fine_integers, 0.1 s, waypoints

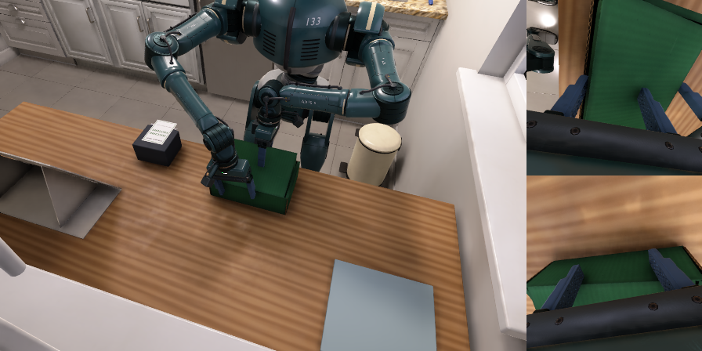R 515 -38 866, -1 20 -98, 1 -98 -20, 90. L 383 7 910, 16 -1 -99, 99 0 16, 69. Base. Camera 1066 196 1621, -64 -18 -75, -30 95 3
51490,-3823,86628,-29385,-220,92,9015,38282,736,91001,21309,21365,1643,6913,0,0,0

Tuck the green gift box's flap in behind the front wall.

51587,-3821,86618,-29386,-236,91,9015,37404,767,89707,21868,21934,597,6794,-3,-3,-3
